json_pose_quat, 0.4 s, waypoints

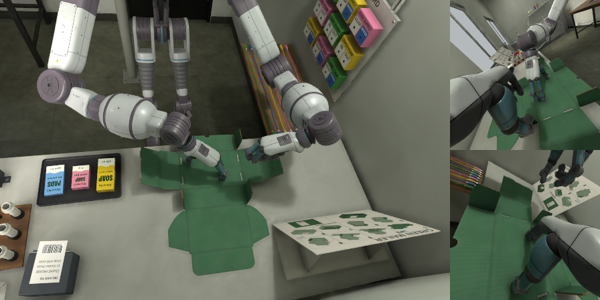R 671 102 20, 2 2 -100, 52 85 3, 119, tips 22 -12 151, 30 129 154, 5 131 154. L 724 271 157, 2 -23 -97, -7 97 -23, 33, tips 23 -19 142, 25 -89 135, 8 -54 93. Base. Camera 1132 -72 1005, -46 23 -86, 19 97 16
{"right": {"position": [0.671, 0.102, 0.020], "rotation": [0.009, 0.271, 0.962, 0.011], "gripper": 0.119, "thumb": [0.022, -0.012, 0.151], "index": [0.030, 0.129, 0.154], "middle": [0.005, 0.131, 0.154]}, "left": {"position": [0.724, 0.271, 0.157], "rotation": [0.008, -0.034, 0.993, -0.115], "gripper": 0.033, "thumb": [0.023, -0.019, 0.142], "index": [0.025, -0.089, 0.135], "middle": [0.008, -0.054, 0.093]}, "base": [0.000, 0.000, 0.000]}

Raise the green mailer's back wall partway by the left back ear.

{"right": {"position": [0.670, 0.102, 0.005], "rotation": [-0.001, 0.273, 0.962, 0.000], "thumb": [0.026, -0.009, 0.152], "middle": [0.006, 0.134, 0.155]}, "left": {"position": [0.794, 0.253, 0.107], "rotation": [0.006, -0.001, 1.000, -0.020], "gripper": 0.026, "thumb": [0.024, -0.024, 0.133], "index": [0.025, -0.085, 0.135], "middle": [0.008, -0.054, 0.094]}}
